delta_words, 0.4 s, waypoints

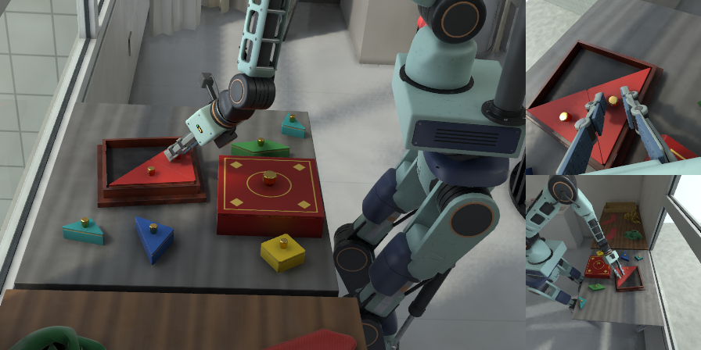R -117 875 1374, -51 75 43, 64 -1 77, 28. Camera 943, 4 56 83, 100 -7 0

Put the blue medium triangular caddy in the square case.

R up 6 tipaway 0 open 5
